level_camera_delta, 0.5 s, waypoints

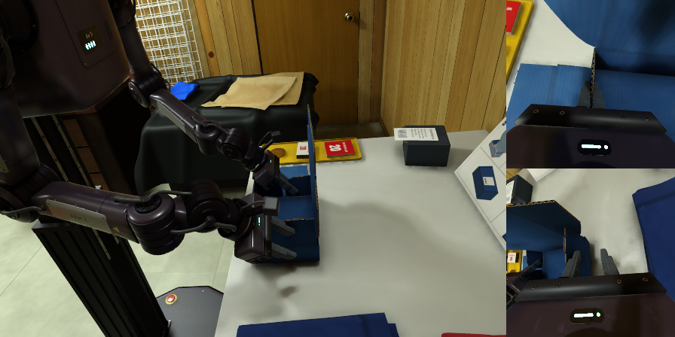R -5 485 474, 59 76 27, -7 38 -92, 38. L 25 578 766, 64 76 -5, -7 -1 -100, 3. Base. Camera 1405, -8 54 84, 99 15 0

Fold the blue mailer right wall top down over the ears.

R504505552500500500513 L499504500500500500498 B500500500
